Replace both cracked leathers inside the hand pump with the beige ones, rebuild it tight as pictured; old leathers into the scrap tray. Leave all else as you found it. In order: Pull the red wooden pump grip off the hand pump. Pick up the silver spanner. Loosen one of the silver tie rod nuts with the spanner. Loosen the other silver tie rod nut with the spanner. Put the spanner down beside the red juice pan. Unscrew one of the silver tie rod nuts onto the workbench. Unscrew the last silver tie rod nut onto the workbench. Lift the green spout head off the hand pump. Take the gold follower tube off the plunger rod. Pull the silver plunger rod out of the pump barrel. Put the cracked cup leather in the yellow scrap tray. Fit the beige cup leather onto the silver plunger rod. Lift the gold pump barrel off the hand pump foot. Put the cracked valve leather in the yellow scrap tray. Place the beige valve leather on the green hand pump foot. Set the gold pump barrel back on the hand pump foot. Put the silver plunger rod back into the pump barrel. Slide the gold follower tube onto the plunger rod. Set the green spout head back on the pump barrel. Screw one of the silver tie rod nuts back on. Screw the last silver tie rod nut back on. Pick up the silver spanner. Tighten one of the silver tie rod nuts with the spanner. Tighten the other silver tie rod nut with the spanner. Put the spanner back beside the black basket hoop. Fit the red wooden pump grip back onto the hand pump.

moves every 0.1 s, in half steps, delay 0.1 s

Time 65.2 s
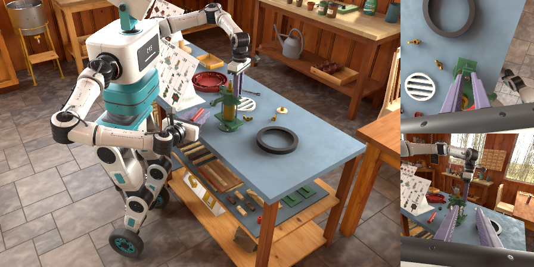C537 R503680524547514587588500453040e397658471 L545710608500600500426500433020e520638678

L500500500500612500500
L500500500500612500500e500502502
L500500500500614500500
L500500500500614500500
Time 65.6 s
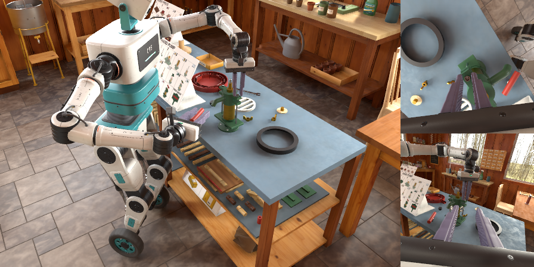C537 R503680524547514587588500453040e397658471 L546710608500600500401500513020e520639678

L500500500500614500500
L500500500500614500500
L500500500500612500500e500502502
L500502500500612500500
